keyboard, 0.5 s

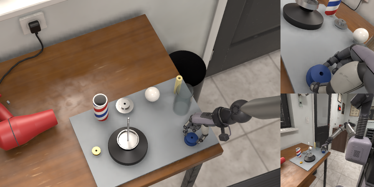R 210 1338 588, -23 91 -35, -83 0 56, 21, tips 13 15 105, 13 61 106, 5 37 62, -9 34 56. Base. Camera 1367, 3 87 49, 100 -3 0

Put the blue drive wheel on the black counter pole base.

> a9 r51 s2 q1 x16 thumb 0 9 -1 index 1 -9 -2 middle 1 1 -5 ring 0 0 -4
